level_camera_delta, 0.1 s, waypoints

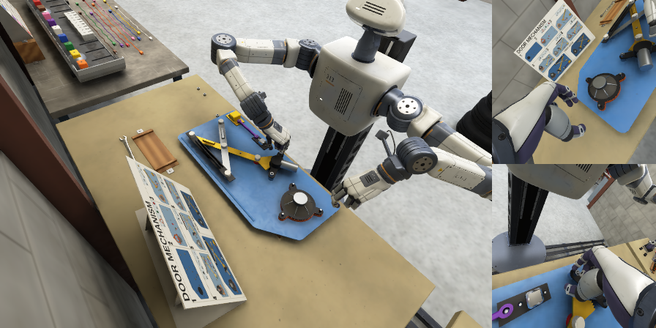R 164 762 713, 0 100 0, 99 0 -17, 18, tips 15 26 125, 15 74 126, 7 44 75, -10 40 66, -22 39 59. L 334 663 424, 0 100 0, 97 0 23, 47, tips 15 -16 124, 24 -78 125, 6 -78 125, -10 -41 66, -21 -39 60. Base. Camera 826, 5 77 63, 100 -6 0

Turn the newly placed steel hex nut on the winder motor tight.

R499500492500500500501t499499500i499502500m500500500r500500499l500500500 L500500499500500500501t500500500i500500500m500499500r500500500l500500500 B500500500
